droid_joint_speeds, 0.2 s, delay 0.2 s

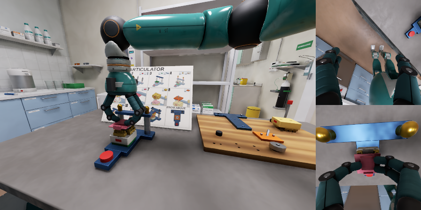R joints 95 41 -73 88 -90 88 16, 502 -63 76, 1 1 -100, -64 -77 -1, 24, tips 0 -22 130, 12 19 130, -12 19 131. L joints 104 78 -66 115 -69 98 -27, 398 228 232, 0 0 -100, 0 -100 0, 126, tips 0 75 145, 12 -74 147, -12 -74 147. Torso joints 468. Base. Head -24 14. Camera 193 -38 208, 88 -39 -25, -41 -91 0

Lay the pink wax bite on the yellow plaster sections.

[-0.03, 0.00, -0.01, 0.00, -0.02, -0.03, 0.00, 0.93, 0.000, 0.000, 0.000, 0.000, 0.000, 0.000, 0.000, 0.000, 0.000, 0.00, 0.00, 0.00, 0.00, 0.00, 0.00, 0.00, 0.00, 0.000, 0.000, 0.000, 0.000, 0.000, 0.000, 0.000, 0.000, 0.000, 0.000, 0.000, 0.000, 0.00, 0.00, 0.00]
